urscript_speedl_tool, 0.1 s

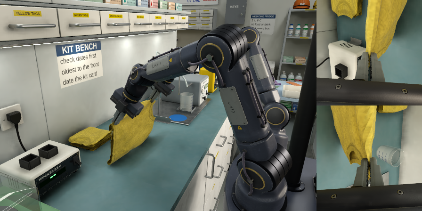R -29 358 1102, -49 84 24, -76 -54 36, 4. L -158 358 838, -49 84 24, 75 55 -36, 3. Base. Camera 567, 0 33 94, 100 -1 0

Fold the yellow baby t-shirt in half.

speedl(in_tool([0.001, -0.091, 0.011, 0.00, 0.00, 0.00]), a=5) # right
rq_move(252) # right
speedl(in_tool([0.001, 0.088, 0.011, 0.00, 0.00, 0.00]), a=5) # left
rq_move(251) # left
set_base([0.000, 0.000, 0.00])
